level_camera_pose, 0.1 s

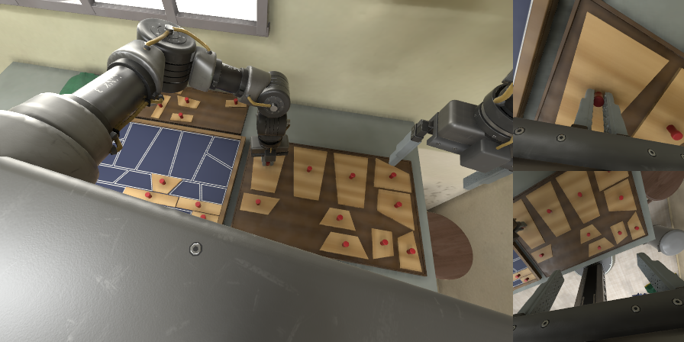R 295 342 180, 0 100 0, 93 1 -37, 110. L 38 674 382, 0 100 0, 100 0 6, 15. Base. Camera 704, 0 89 46, 100 0 0
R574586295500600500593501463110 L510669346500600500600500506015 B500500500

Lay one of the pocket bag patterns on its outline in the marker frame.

L510668346500600500600500506009
